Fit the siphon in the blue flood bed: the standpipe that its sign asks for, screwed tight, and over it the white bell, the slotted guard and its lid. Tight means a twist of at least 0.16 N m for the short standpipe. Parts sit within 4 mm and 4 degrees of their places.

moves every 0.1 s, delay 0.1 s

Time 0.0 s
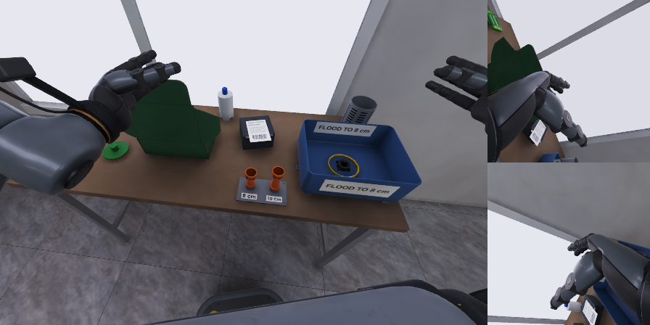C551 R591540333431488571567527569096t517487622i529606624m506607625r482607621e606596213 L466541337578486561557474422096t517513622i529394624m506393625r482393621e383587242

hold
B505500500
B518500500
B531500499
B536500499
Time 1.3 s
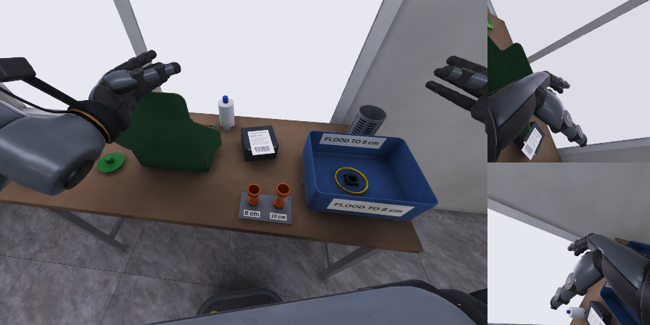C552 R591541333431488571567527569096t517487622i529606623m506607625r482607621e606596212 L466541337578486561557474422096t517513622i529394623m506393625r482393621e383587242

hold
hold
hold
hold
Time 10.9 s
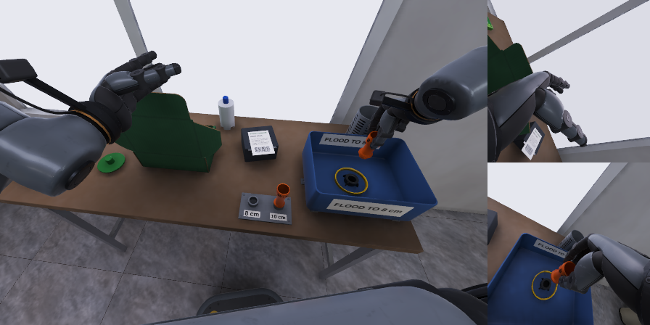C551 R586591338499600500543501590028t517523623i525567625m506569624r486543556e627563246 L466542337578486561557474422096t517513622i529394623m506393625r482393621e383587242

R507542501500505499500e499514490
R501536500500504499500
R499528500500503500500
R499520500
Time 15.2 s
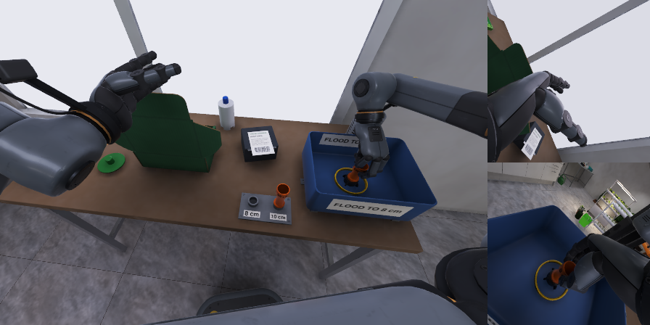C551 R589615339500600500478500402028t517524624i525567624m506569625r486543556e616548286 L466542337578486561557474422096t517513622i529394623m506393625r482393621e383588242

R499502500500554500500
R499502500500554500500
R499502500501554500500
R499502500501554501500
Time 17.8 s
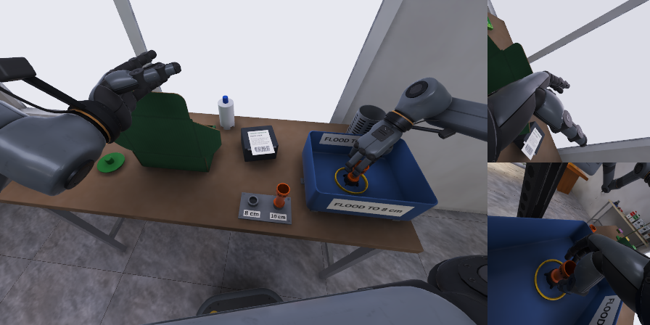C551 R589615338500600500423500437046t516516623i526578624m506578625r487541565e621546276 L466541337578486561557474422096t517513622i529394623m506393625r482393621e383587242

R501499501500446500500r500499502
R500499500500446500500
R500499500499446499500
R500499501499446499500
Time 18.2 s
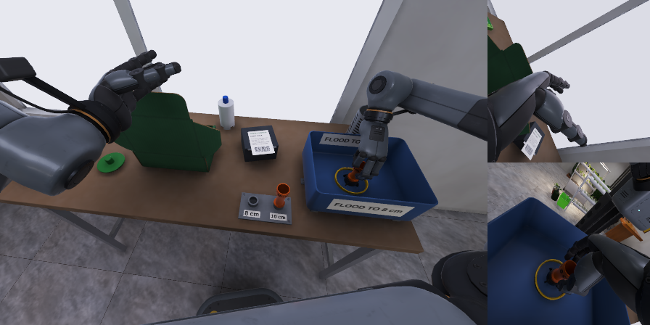C551 R589615338499600500493500400046t516516623i526578625m506578625r487540567e616549286 L466541337578486561557474422096t517513622i529394623m506393625r482393621e383587242

R499499501500446500500e493485509
R500499500500446500500
R500499500500447500500
R500499500500447500500
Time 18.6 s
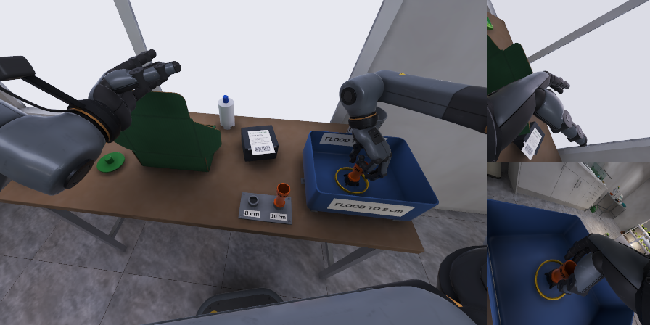C551 R589615339499600500568501426046t516516623i526578625m506578625r487540567e615543287 L466541337578486561557474422096t517513622i529394623m506393625r482393621e383587242

R500500500500447500500
R499500500500447500500
R499500499500447500500
R499499499500447500500
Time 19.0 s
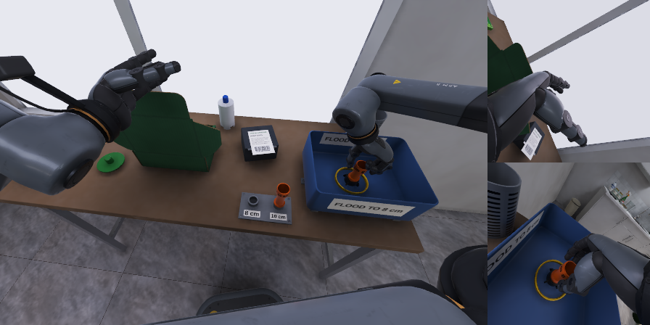C551 R589615339500600500600500499046t516516623i526578625m506578625r487540567e619537278 L466541337578486561557474422096t517513622i529394623m506393625r482393621e383587242

R499500499499448500500
R499500499499448501500
R499500499500447501500
R500500499500450501500
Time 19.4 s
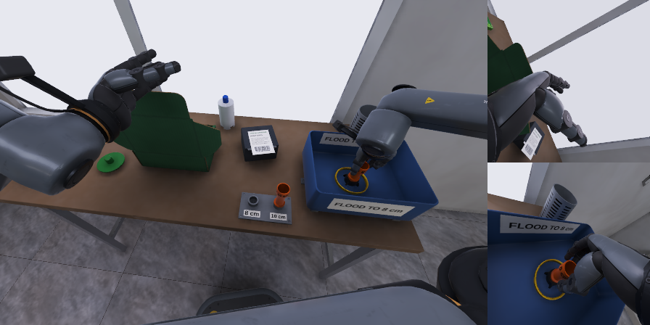C551 R588615339500600500570500571046t516516623i526578625m506578625r487540567e623527260 L466541337578486561557474422096t517513622i529394623m506393625r482393621e383587242

R500500499500469501500
hold
hold
R501500501
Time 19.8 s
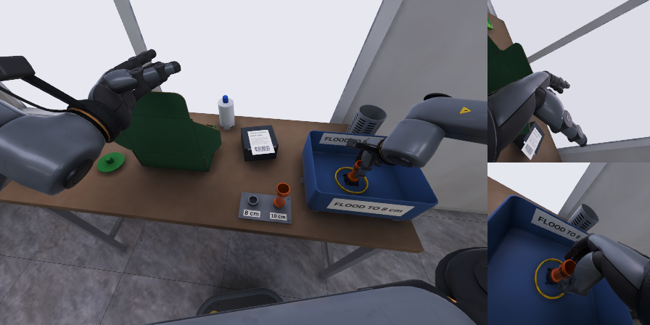C551 R588615339500600500548500588046t516516623i526578625m506578625r487540567e622524253 L466541337578486561557474422096t517513622i529394623m506393625r482393621e383587242

Rt500503500i500496500m500497500
Rt500505500i499494500m500495500
Ri499494500m500495500
Rt500504500i499493500m500495500
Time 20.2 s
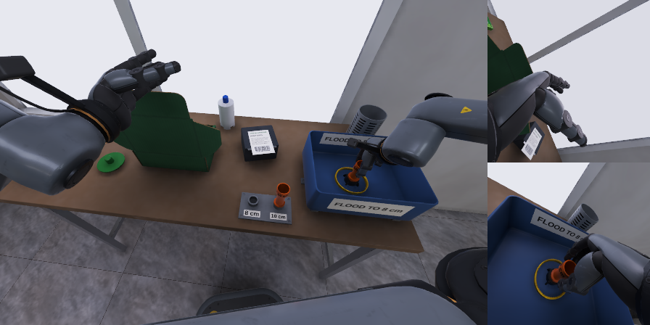C551 R588615339500600500548500588037t516519623i526572625m506574624r487540567e622524253 L466541337578486561557474422096t517513622i529394623m506393625r482393621e383587243

Rt500504500i499493499m500495500
Rt500504500i499493499m500495500
Rt500499500i500499499m500495500
Rt501500500i500499500m500499500
Rt501507499i500496499m500498499r500500499
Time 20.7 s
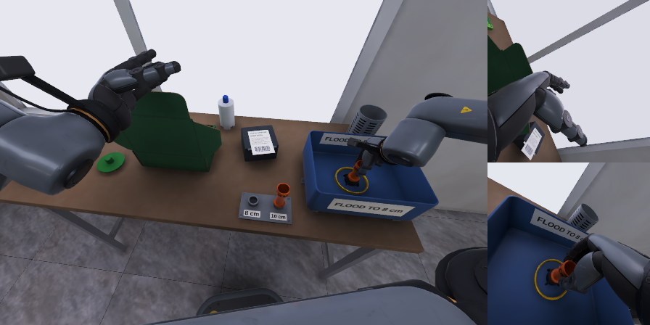C551 R589615339500600500549500587032t517520624i526569625m506569625r487540567e622524253 L466541337578486561557474422096t517513622i529394623m506393625r482393621e383587242

Rt501514497i499492498m500496498r500500497
R500500499500503500500m500495498
R500500500500522500500m500494498r500500497
R500500501500543499500t501511498r500500497
R501500501500552499500t501512498i499491498r500500497
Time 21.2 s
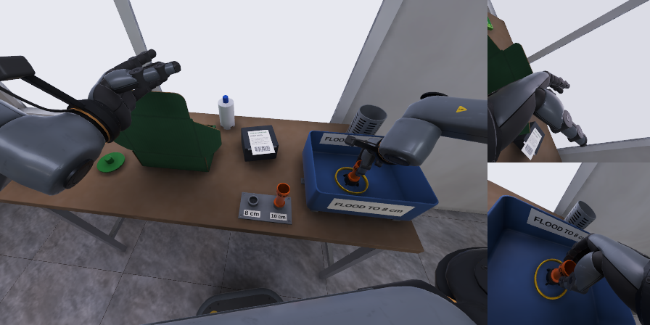C551 R588615339499600500567501574029t516523623i525568625m506569624r487540563e623528261 L466541337578486561557474422096t517513622i529394623m506393625r482393621e383587243

R501499501500554499500t502514497m500493498r500500497e493522547
R501499500500554499500t502516497i499491498m500493498r500500497
R501500500500553499500t502517496i499491498m500493498
R501499500500553499500r500501498
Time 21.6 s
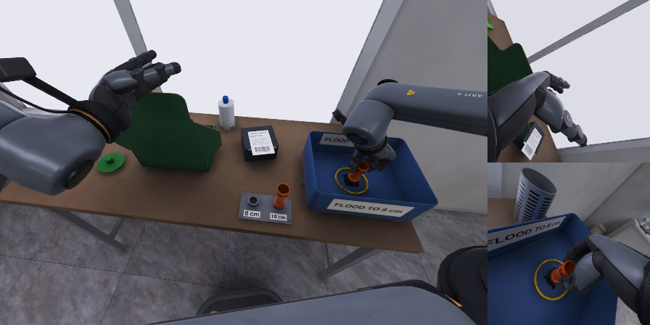C551 R589615339499600500600501503029t516523623i525567625m506568624r487540559e619538278 L466541337578486561557474422096t517513622i529394623m506393625r482393621e383587242

R501499500500554499500t503517496r500501498
R500500500500554499500
R500500500500553499500
R501500500500553499500m500492497r500501499e495509508
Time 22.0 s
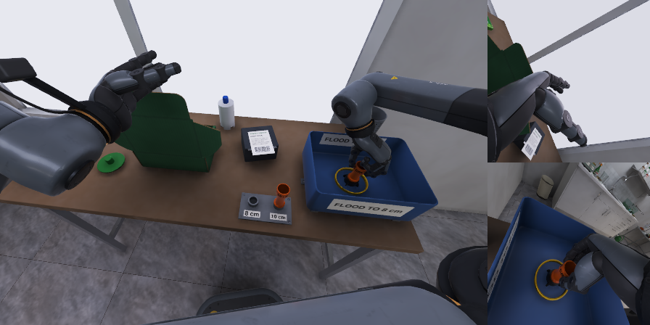C551 R589616339500600500570500429029t516523623i525568625m506568625r487541557e615546287 L466541337578486561557474422096t517513622i529394623m506393625r482393621e383587242

R500500500501553500500
R500500499501553500500
R500500499501553500500
R500500500500553500500
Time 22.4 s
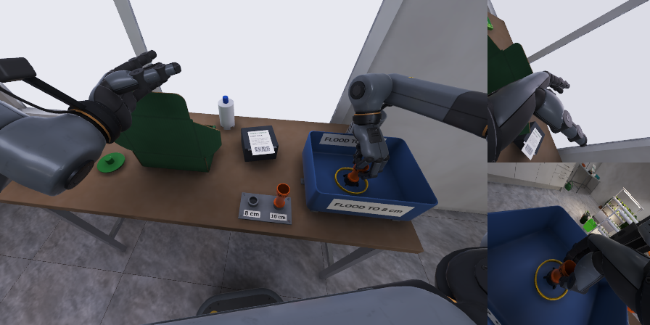C551 R589615338500600500497500400028t516523623i525568625m506568624r487542556e616548286 L466541337578486561557474422096t517513622i529394623m506393625r482393621e383587242

R500500500500553500500
R500500499501553499500
R500500499501553499500
R499501499501553500500
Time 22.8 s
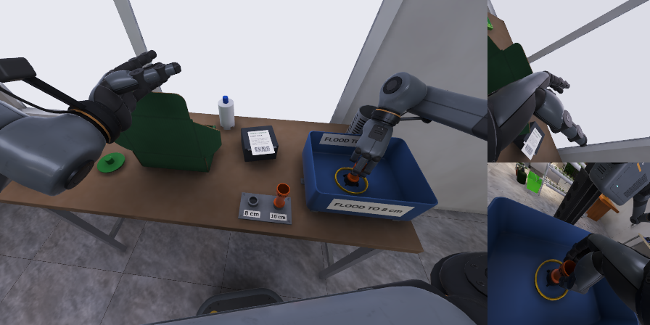C551 R589615338501600500426500433028t516523623i525568625m506568624r487542556e621545276 L466541337578486561557474422096t517513622i529394623m506393625r482393621e383587242

R499501499501554500500
R499500499501554500500
R499500499501553500500
R499501499501553500500
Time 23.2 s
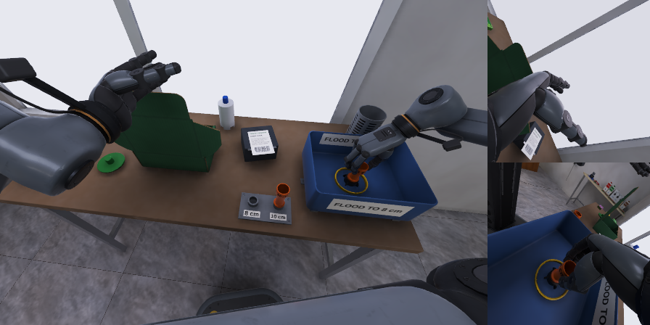C551 R588615339500600499402500518028t516523623i525568625m506568624r487542556e624532260 L466541337578486561557474422096t517513622i529394623m506393625r482393621e383587242

R499501499501550500500
R499500499501531500500
hold
R499501499500501499500
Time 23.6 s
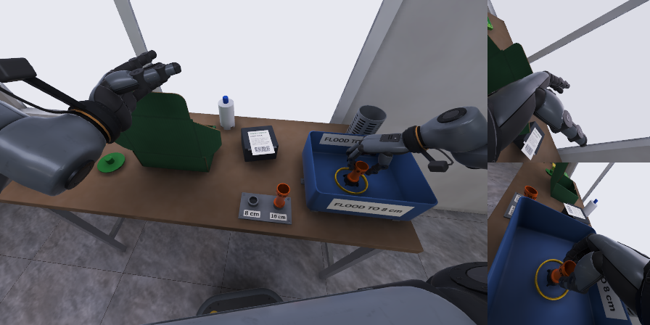C551 R589615339499600500421500561028t516523623i525568625m506568624r487542556e622522253 L466541337578486561557474422096t517513622i529394623m506393625r482393621e383587242

Rt502511498i499493498m500495499r500501500
R499500499
Rt501509499i500494499m500496499
Rt501504500i500498500m500498500r500499500
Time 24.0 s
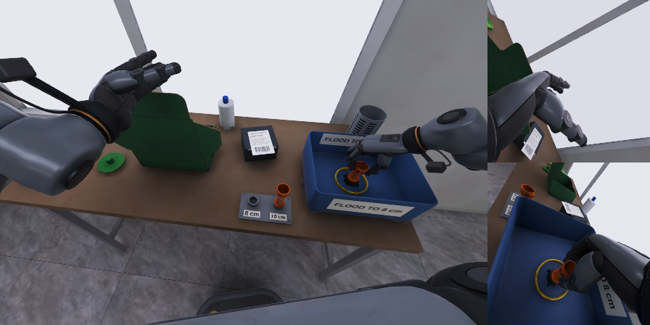C551 R589615339500600500421500561031t516522624i525568625m506569625r486542556e622522253 L466541337578486561557474422096t517513622i529394623m506393625r482393621e383587242

R500499499t500500499i500501500m500501500r500499500
Rt500499500i500502500
R500499500500496500500t500499500i500502500m500502500
R500499500500478500500t500498500i500502500m500502500
R501500501500458500500t500495500i501507500m500506500r500500502
R501502501500448501500t501494500i501508500m500507500r500499505
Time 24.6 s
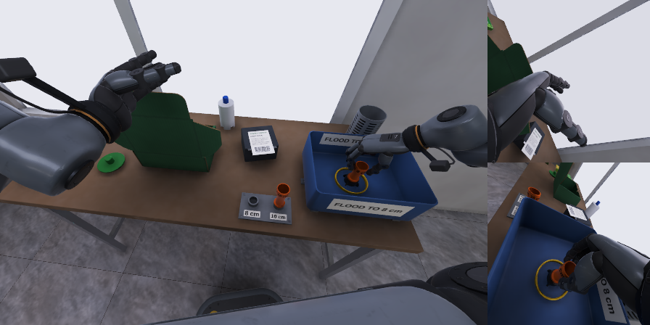C551 R589615339500600500405500532036t516519623i526572625m506572625r487542557e624529257 L466541337578486561557474422096t517513622i529394623m506393625r482393621e383587243

R502502501499446501500t501496500r500498506e502539534
R501500501500446500500r500498506
R500498501500446499500r500499505
R500499500499446499500r500500504
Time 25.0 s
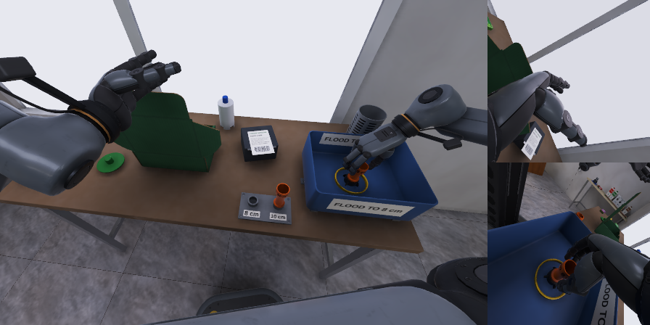C551 R589615339499600501407500463046t517515623i526578625m506578625r487540563e622543272 L466541337578486561557474422096t517513622i529394623m506393625r482393621e383587242

R500499500499446499500
R501500501500446500500
R501500501500446500500e487503524
R500499501499446499500
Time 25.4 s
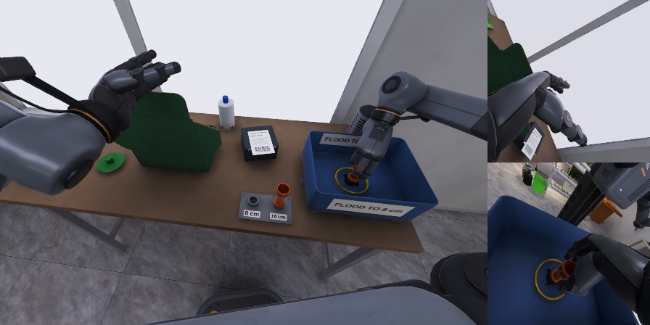C551 R589616339499600501463500407046t517515623i526578625m506578625r487540566e617549284 L466541337578486561557474422096t517513622i529394623m506393625r482393621e383587242

R499499501500446499500
R499500500500447499500e494490508
R500499500500447499500
R500499500500446500500e500484498
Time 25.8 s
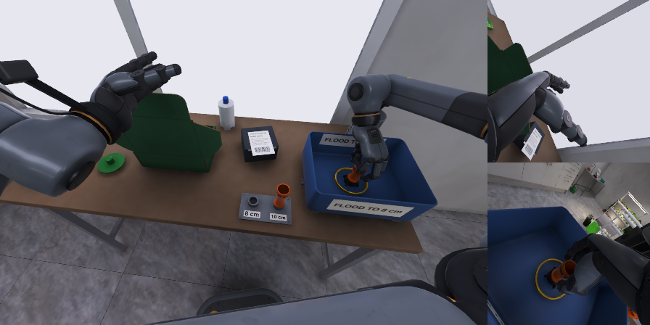C551 R589616339500600500542501409046t517515623i526578625m506578625r487540566e615545288 L466542337578486561557474422096t517513622i529394623m506393625r482393621e383588242

R500499500499447500500
R500499500499447500500
R500500499500447500500
R499500499500447500500
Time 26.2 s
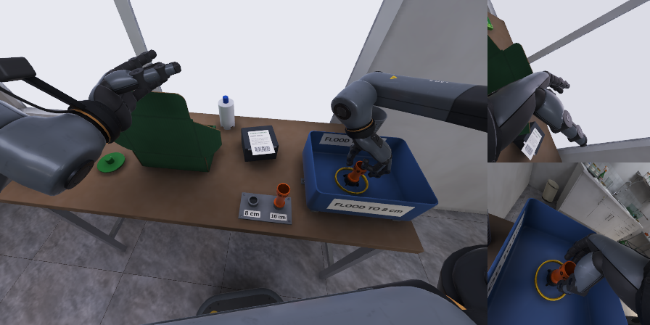C551 R589615339500600500595500469046t517515623i526578625m506578625r487540566e618538281 L466541337578486561557474422096t517513622i529394623m506393625r482393621e383587242

R499500499500447501500
R499500500499447501500
R499500499499448500500
R499500499500448501500
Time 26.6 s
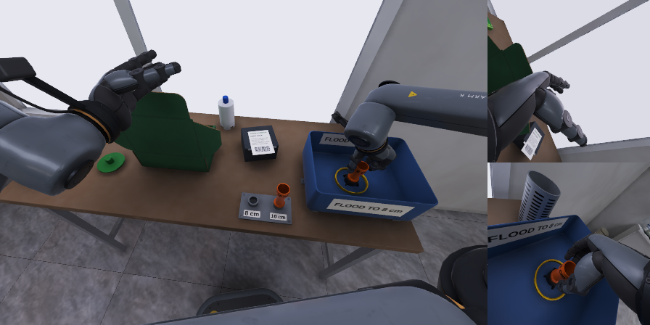C551 R589615339500600499588500547046t517515623i526578625m506578625r487540566e622530265 L466541337578486561557474422096t517513622i529394623m506393625r482393621e383587242

R500500499500451501500
R500499499501469501500
hold
R500501501500499501500
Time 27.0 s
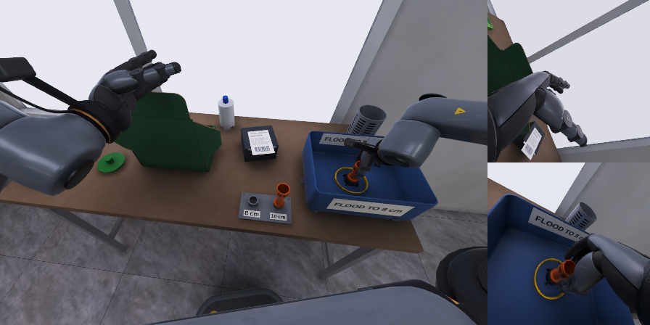C551 R588615339501600500548499588046t517515623i526578625m506578625r487540566e622524253 L466541337578486561557474422096t517513622i529394623m506393625r482393621e383587243

R501501501
R501500500
hold
hold
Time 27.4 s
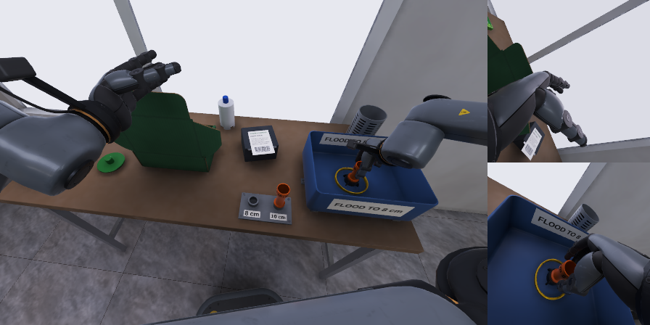C551 R588615339500600500548500588046t517515623i526578625m506578625r487540566e623524253 L466541337578486561557474422096t517513622i529394623m506393625r482393621e383587242

Rt500505500i499494500m500494500
hold
Rt500505500i499494500m500494500
Rt500504500i499493500m500494500
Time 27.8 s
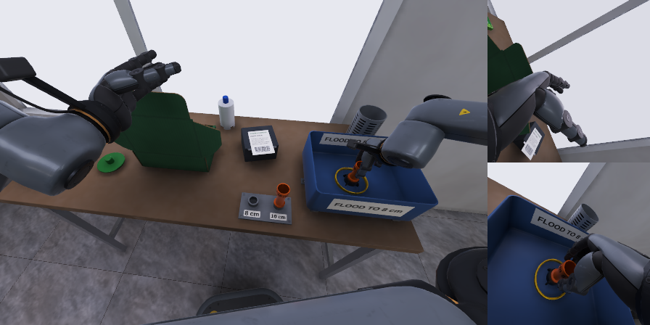C551 R589615339500600500548500588036t517519624i526572625m506572625r487540566e623524253 L466541337578486561557474422096t517513622i529394623m506393625r482393621e383587242

Rt500504500i499493500m500494500
Rt500504500i499493500m500494500
Rt500499500i500497499m500499499
Rt501506499i500495498m500497498
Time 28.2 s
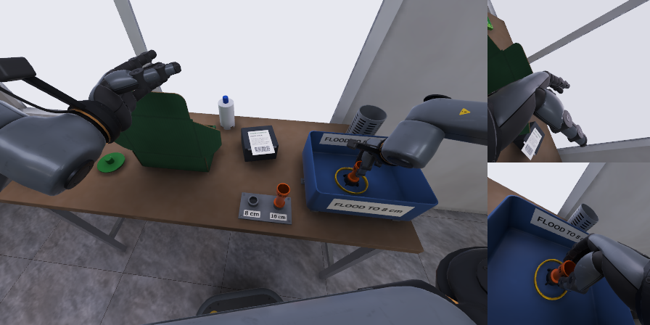C551 R589615339500600500548500588031t517521624i525568625m506568625r487540566e623524253 L466541337578486561557474422096t517513622i529394623m506393625r482393621e383587242

Rt501513497i499493497m500494497r500500497
Rt501518496i499490497m500492497
R500500499500512500500r500500497
R500500500500534500500i499490498m500492498r500500497
R500500501500549499500r500500497
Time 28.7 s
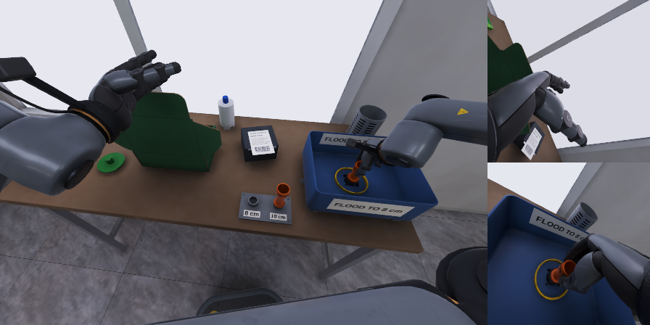C551 R589615339499600500560500580028t516523623i525568625m506568624r487540563e623527258 L466541337578486561557474422096t517513622i529394623m506393625r482393621e383587242

R501499501500553499500r500500497
R501499500500554499500t503516496r500500497
R501500500500554499500e487520543
R501500500500554499500m500492497r500501498
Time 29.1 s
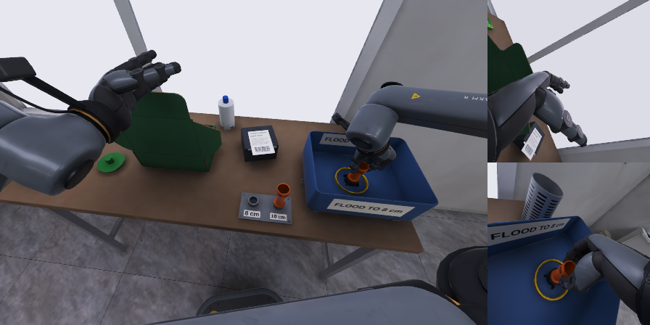C551 R589616339500600500599500513028t516523623i525567625m506567625r487540559e620537277 L466541337578486561557474422096t517513622i529394623m506393625r482393621e383587242

R500499500500553499500
R500499500500553500500
R501500500500553500500r500501499
R500500501500554500500
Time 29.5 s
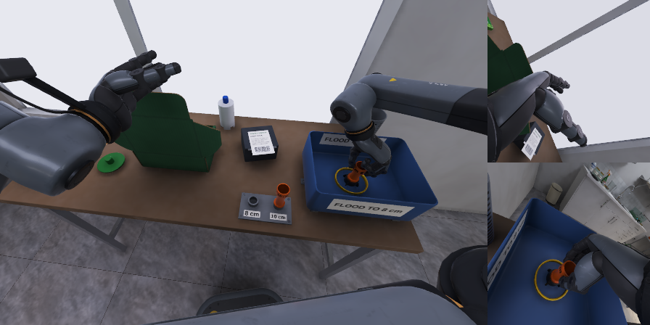C551 R589616338500600500578500437028t516523623i525567625m506567625r487541558e615544287 L466541337578486561557474422096t517513622i529394623m506393625r482393621e383587242

R500500501500554500500
R500500501501553500500
R500500500501553500500
R500500500501554500500
